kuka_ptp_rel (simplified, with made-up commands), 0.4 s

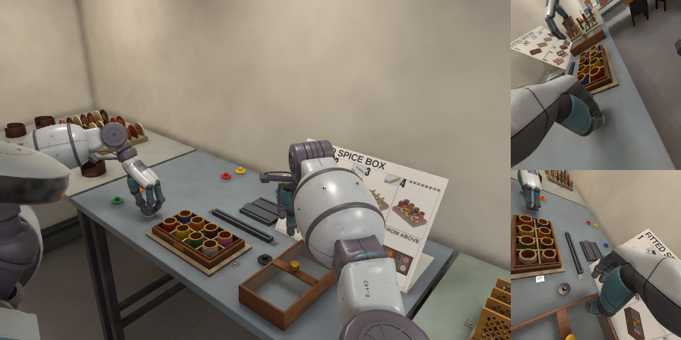R joints 128 26 -78 95 88 -65 6, 773 110 944, 0 0 -100, 45 89 1, 52, tips 21 22 154, 34 94 155, 9 94 155. L joints -26 76 68 111 114 -72 -53, 523 549 830, 0 0 -100, -54 84 0, 1, tips 23 -48 153, 30 -67 153, 6 -72 155. Torso joints 254. Base. Camera 238 -608 1511, 47 77 -43, 86 -51 1

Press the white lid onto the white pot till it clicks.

R: GRIP(52.5)
L: PTP_REL {A1 0.83, A2 0.05, A3 1.09, A4 0.26, A5 0.17, A6 -1.51, A7 1.14}
L: GRIP(0.0)
L: SET_middle({middle_x 0.3, middle_y 1.8, middle_z -0.9})
